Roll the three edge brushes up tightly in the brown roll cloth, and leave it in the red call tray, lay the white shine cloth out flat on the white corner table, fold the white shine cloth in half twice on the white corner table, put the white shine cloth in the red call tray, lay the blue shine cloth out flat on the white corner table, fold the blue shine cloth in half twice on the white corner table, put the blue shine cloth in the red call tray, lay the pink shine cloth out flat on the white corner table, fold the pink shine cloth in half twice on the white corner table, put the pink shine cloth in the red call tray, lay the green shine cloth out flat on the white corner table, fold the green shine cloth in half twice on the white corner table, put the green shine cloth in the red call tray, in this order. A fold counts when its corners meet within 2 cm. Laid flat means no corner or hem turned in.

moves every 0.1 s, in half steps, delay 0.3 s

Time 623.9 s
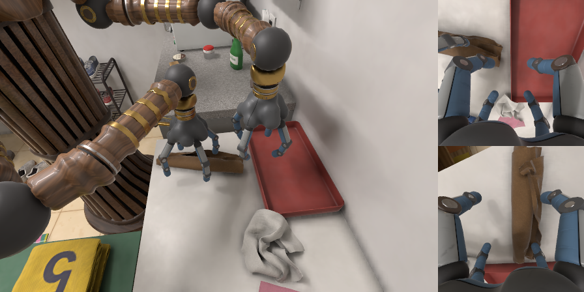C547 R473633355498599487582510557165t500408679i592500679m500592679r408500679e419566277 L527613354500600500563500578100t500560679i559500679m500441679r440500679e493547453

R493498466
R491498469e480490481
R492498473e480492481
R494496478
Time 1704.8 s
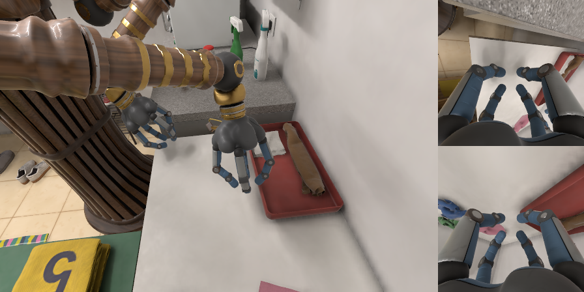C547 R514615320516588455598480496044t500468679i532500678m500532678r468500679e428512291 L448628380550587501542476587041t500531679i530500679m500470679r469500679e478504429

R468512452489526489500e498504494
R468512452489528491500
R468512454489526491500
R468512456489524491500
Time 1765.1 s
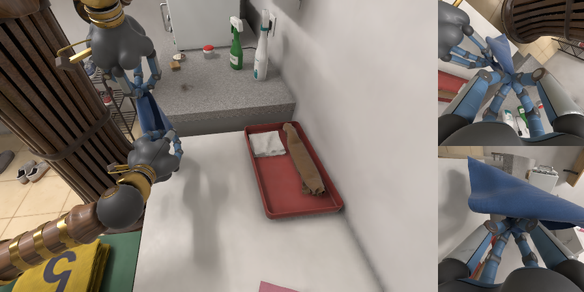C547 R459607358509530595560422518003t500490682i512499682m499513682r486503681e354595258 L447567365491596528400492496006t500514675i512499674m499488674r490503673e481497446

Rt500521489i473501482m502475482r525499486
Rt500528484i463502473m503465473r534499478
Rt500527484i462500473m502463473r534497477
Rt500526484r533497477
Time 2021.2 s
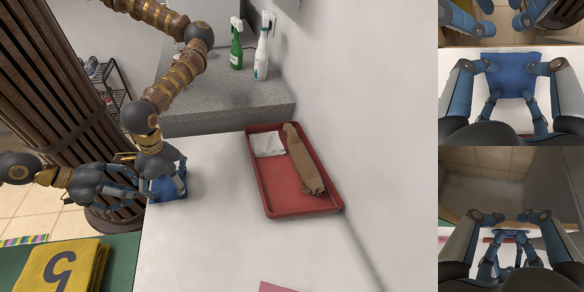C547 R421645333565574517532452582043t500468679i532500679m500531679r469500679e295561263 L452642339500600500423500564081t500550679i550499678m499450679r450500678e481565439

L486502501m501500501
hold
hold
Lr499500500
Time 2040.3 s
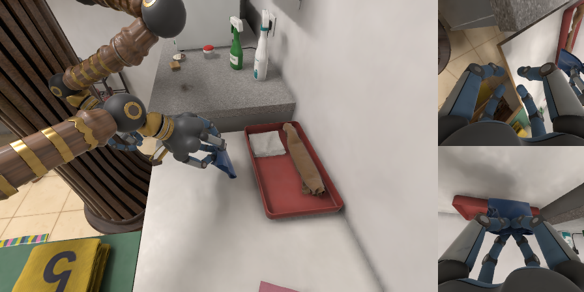C547 R496612350563573528519451585011t500484676i513498675m498515675r486502674e384543253 L419632381565575483569453555046t500533679i533500679m500468679r468500679e466534396

Re502510500 Le507510507
Re504508500 Le507510507
R498500502e504506502 Le507508507
Re504506500 Le506508506
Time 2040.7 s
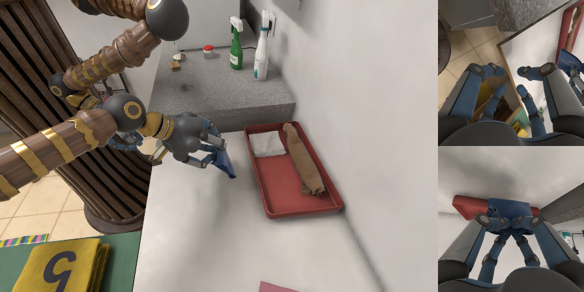C547 R496612350563573528519451585011t500484676i513498675m498515675r486502674e384545253 L419632381565575483569453555046t500533679i533500679m500468679r468500679e467537397

L500500502
hold
L498500502
hold
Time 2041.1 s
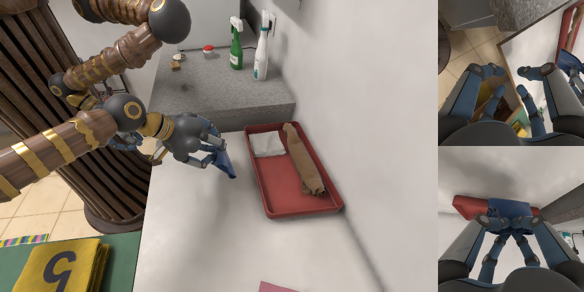C547 R495612350563573528519451585011t500484676i513498675m498515675r486502674e384546252 L419632381565574483569453555046t500533679i533500679m500468679r468500679e468538398

hold
R509500507498498502500
R517498513498496502500
R523496516500496500500
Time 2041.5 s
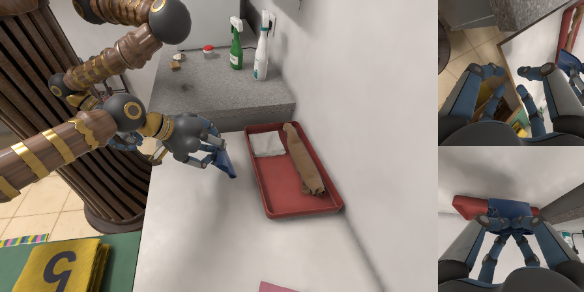C547 R495612350563573528518451585011t500484676i513498675m498515675r486502674e384546252 L419632381565574483569452555046t500533679i533500679m500468679r468500679e468538398

R527496516500496498500
R532496520500494500500
R536494519500492500500
R538494521500492500500
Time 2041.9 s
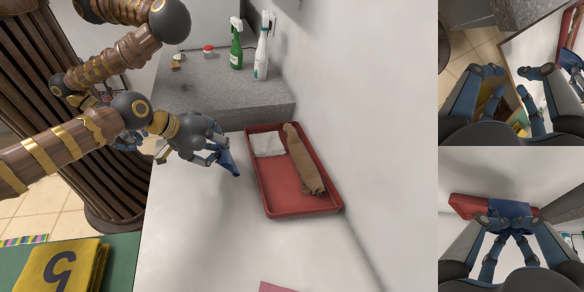C547 R500612352561573529516452586011t500484676i513498675m498515675r486502674e390544255 L419632381565574483569452555046t500533679i533500679m500468679r468500679e468538398

R538494521500492500500
R538494521500490500500
R536496521500490498500
R534498519498492498500
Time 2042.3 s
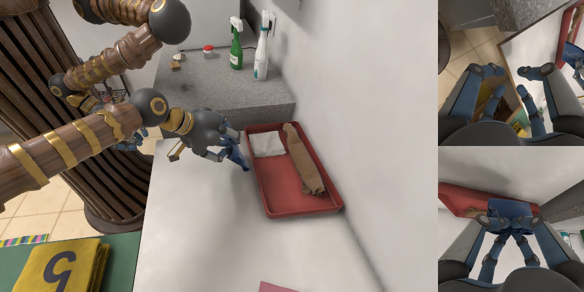C547 R508612356559574533512452587011t500484676i513498675m498515675r486502674e398542259 L419632381565574483569452555046t500533679i533500679m500468679r468500679e467538398

R531498518500490500500
R531496516500490500500
R529498514500488498500
R527498514500488498500
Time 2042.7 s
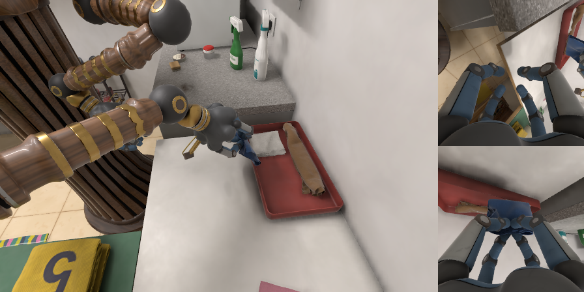C547 R516611360557574537505452588011t500484676i513498675m498515675r486502674e404540263 L419632381565574484569452555046t500533679i533500679m500468679r468500679e467539398

R527498514500486500500
R527498514500486500500
R527500514502484498500e523514516
R525500512502484498500
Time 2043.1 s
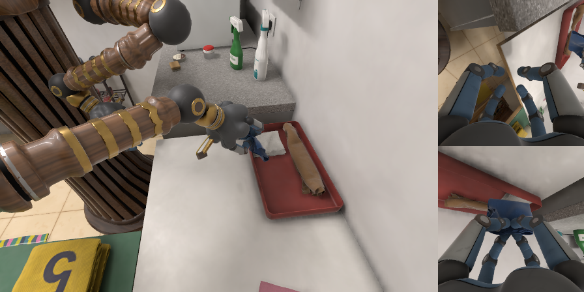C547 R523611363553573542497452588011t500484676i513498675m498515675r486502674e409540266 L419632381565574483569452555046t500533679i533500679m500468679r468500679e467539398

R525498510500484500500
R523498510500482500500
R521500510500482498500
R521500510500484498500
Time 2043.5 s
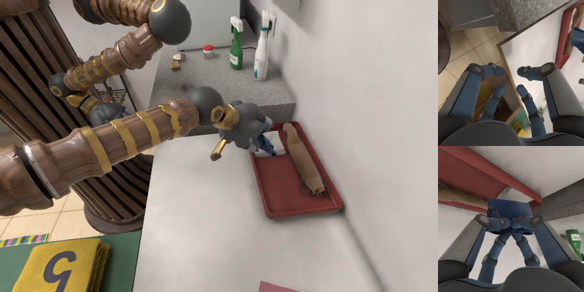C547 R529611366548573549486451586010t500485676i513498675m498515675r486502674e414543270 L419632381565574483569452555046t500533679i533500679m500468679r468500679e467539398

R519500511502484498500e524528522
R517498511502482498500e522530522
R515500511500482500500e524532526
R517500509500482500500e524532528
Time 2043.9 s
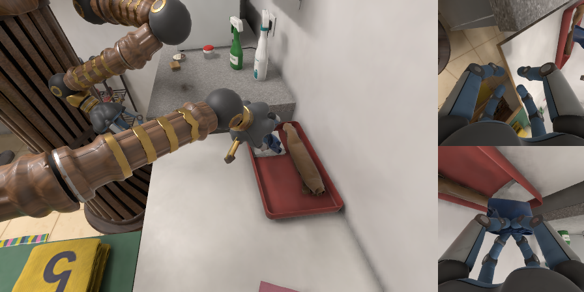C547 R534611368541572555474451583010t500485676i513498675m498515675r486502674e418549273 L419632381565574483569452555046t500533679i533500679m500468679r468500679e467539398

R517500509502482500500e526528530
R515502509502482500500t500505497i493502496m502493496r506498497
R515500509500480498500t500504498i494502497m502494497r505498498
R513502507500480498500
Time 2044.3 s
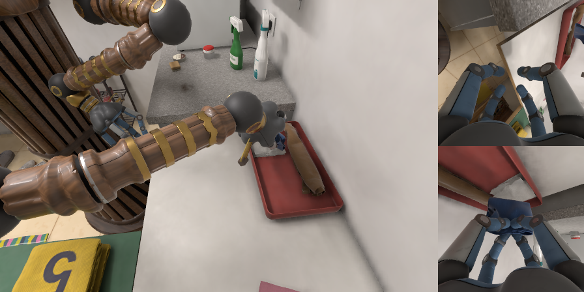C547 R537612369533572561462451578010t500485676i513498675m498515675r486502674e422555279 L419632381565574483569452555046t500533679i533500679m500468679r468500679e467539398

R511502509500482500500i493501496m502493496r506498497
R509502507500482500500i494501497m502494497r505498498
R509502507500482500500
R507504507500482500500t500505497i492502496m503493496r506498497
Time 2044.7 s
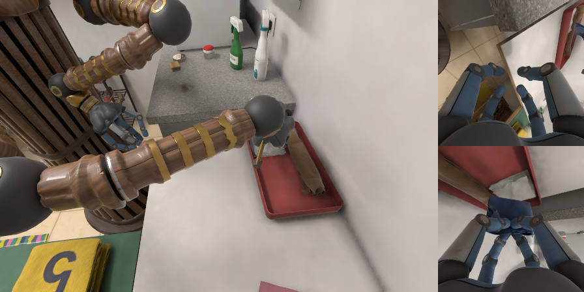C547 R540612371524571566451450571010t500485676i513499675m498514675r486502675e428559285 L419632381565574483569452555046t500533679i533500679m500468679r468500679e467539398

R507504507500482500500t500504498i494502497m503494497r505498497
R507504507500480500500
R505504508500480500500
R504506506498482500500e532492550
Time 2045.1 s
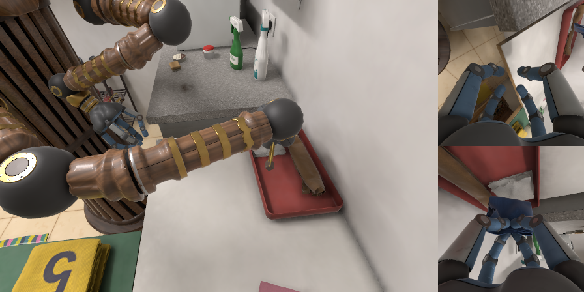C547 R542613372514571569441450563010t500484676i513498675m497514675r486502675e433561293 L419632381565574484569452555046t500533679i533500679m500468679r468500679e467539398

R504506506498482500500t500505498
R502504506498482498500
R502504506498484500500t500506497i492502496m503492496r507498497
R500504506500488500500t500505498i493501497m503493497r506498498
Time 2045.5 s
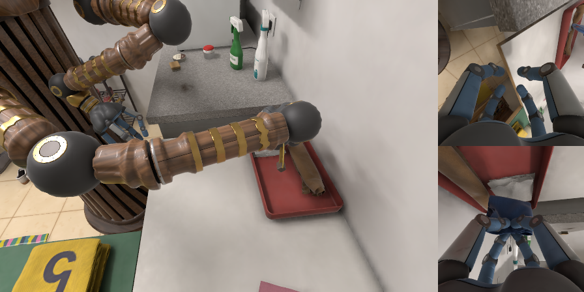C547 R543615373503571570432450554010t500484676i513498675m497514675r486502675e439560303 L419632381565574484569452555046t500533679i533500679m500468679r468500679e467539398

R500502506500492500500
Rr506498497
Rt500506497i492502496m502492496r507498496
hold
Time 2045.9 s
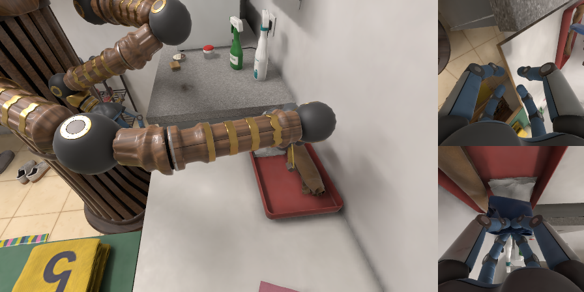C547 R544616374496571571427450546010t500485677i513498676m497514676r486502675e443560311 L419632381565574483569452555046t500533679i533500679m500468679r468500679e467539398

hold
hold
Rm503492496
hold
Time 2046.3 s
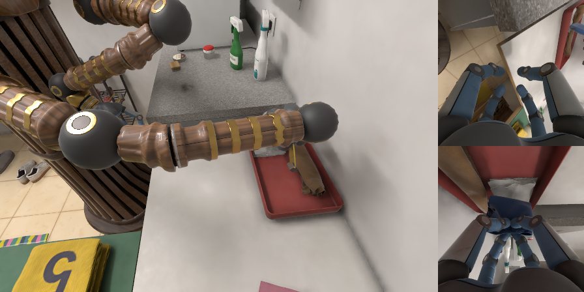C547 R544616374495571570427450545010t500485677i513499676m497514676r486502676e444560311 L419632381565574483569452555046t500533679i533500679m500468679r468500679e467539398

hold
R497498508
R495498514500498498500
R496500520
R496500522500498500500
R496500520500498500500
R495502514
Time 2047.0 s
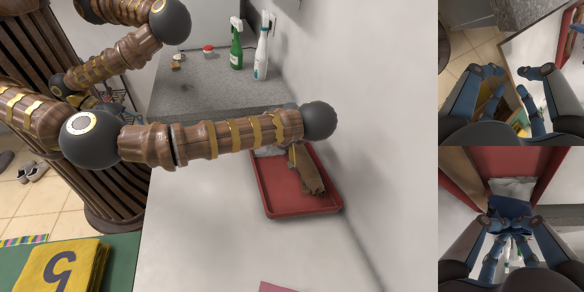C547 R544616375495571570426450545009t500485677i513499676m497514676r486502676e444560311 L419632381565574483569452555046t500533679i533500679m500468679r468500679e467539398

R497504508
R496506504
R496508502
R498510502
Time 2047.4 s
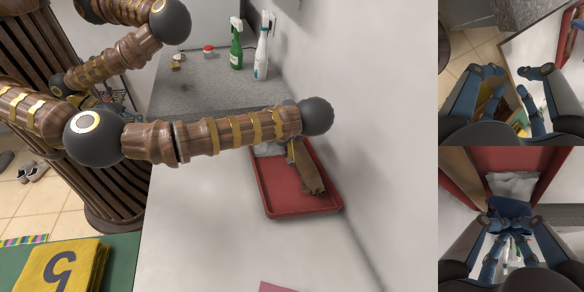C547 R543617379494571570425450544009t500485677i513499676m497514676r486502676e444561313 L419632381565574483569452555046t500533679i533500679m500468679r468500679e467539398

R500510498
R498510494
R499508488
R501508484
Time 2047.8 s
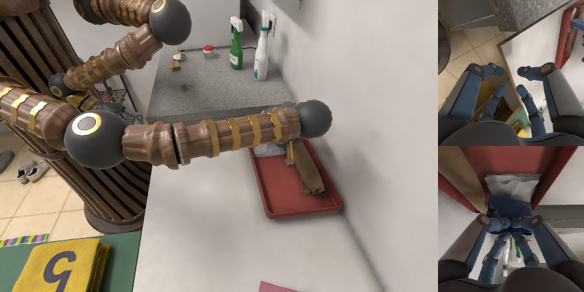C547 R544619379494571570425450544009t500485677i513499676m497514676r486502676e444562313 L419632381565574483569452555046t500533679i533500679m500468679r468500679e467539398

R501508482
R499510482
R499510482
R499512484
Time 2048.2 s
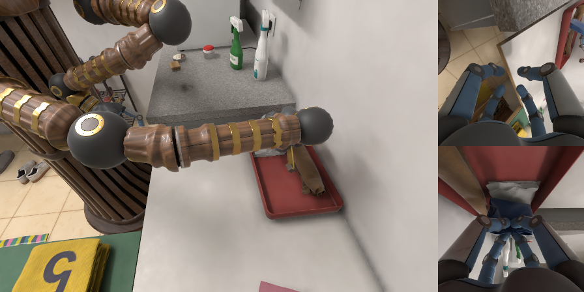C547 R544622375494571570425450544009t500485677i513499676m497514676r486502676e444563314 L419632381565574483569452555046t500533679i533500679m500468679r468500679e467539398

R499514486
R499516486
R497516486
R497516488
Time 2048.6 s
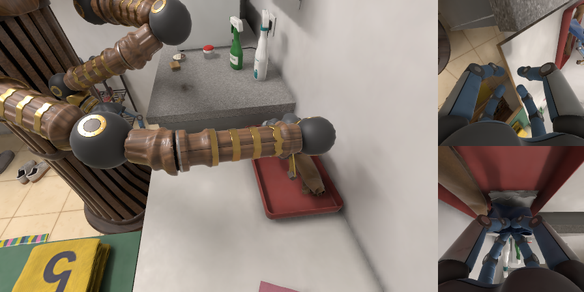C547 R545625371494571571425450544009t500485677i513499676m497514676r486502676e444564315 L419632381565574483569452555046t500533679i533500679m500468679r468500679e467539398

R497518490
R497518492
R498516494
R498510496
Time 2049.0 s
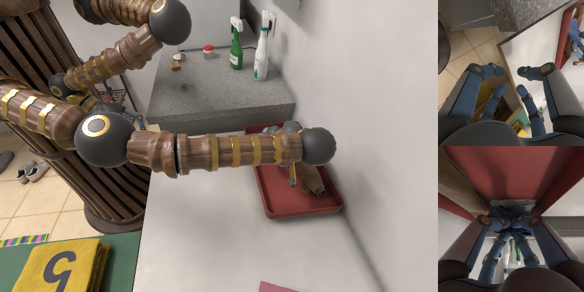C547 R545629367494571571425450544009t500485677i513499676m497514676r486502676e445565317 L419632381565574483569452555046t500533679i533500679m500468679r468500679e467539398

R496504498
hold
hold
hold
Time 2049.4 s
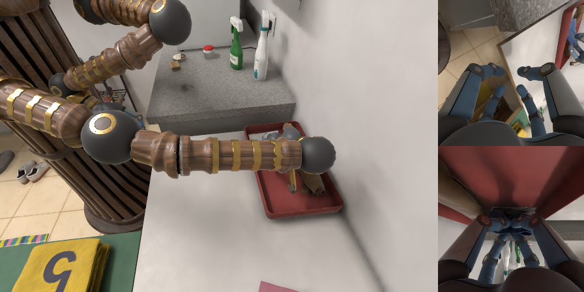C547 R545632366494571571425450544009t500485677i513499676m497514676r486502676e446566319 L419632381565574483569452555046t500533679i533500679m500468679r468500679e467539398

hold
R494496504
R492496505
hold
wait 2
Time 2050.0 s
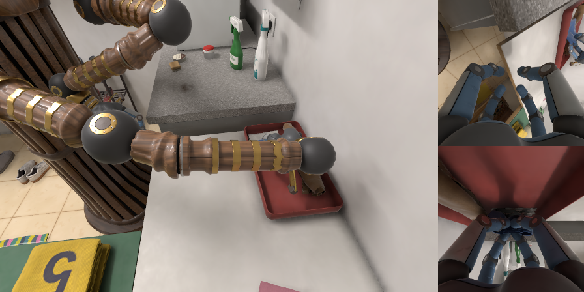C547 R545632366494571570425450544009t500485677i513499676m497514676r486502676e445566318 L419632381565574483569452555046t500533679i533500679m500468679r468500679e467539398

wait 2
R496500500
R496506498498500498500e505494512
R496510496496500498500
R495508492496502500500
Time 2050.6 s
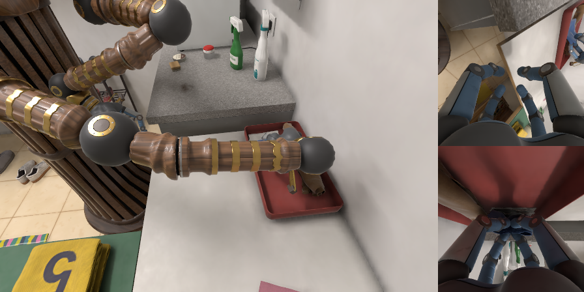C547 R545632366494571570425450544009t500485677i513499676m497514676r486502676e445567319 L419632381565574483569452555046t500533679i533500679m500468679r468500679e467539398

R496510494496502500500
R496512494
R496512494496502498500
R496512496
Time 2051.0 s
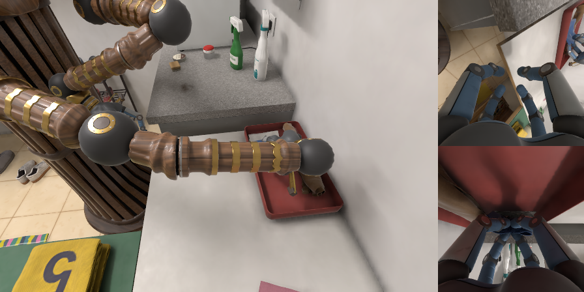C547 R545635364495572569426451546009t500485677i513498676m497514676r486502676e445566318 L419632381565574483569452555046t500533679i533500679m500468679r468500679e467539398

R496510496496502500500
R496510496496502500500
R496506496496502498500
R494504498
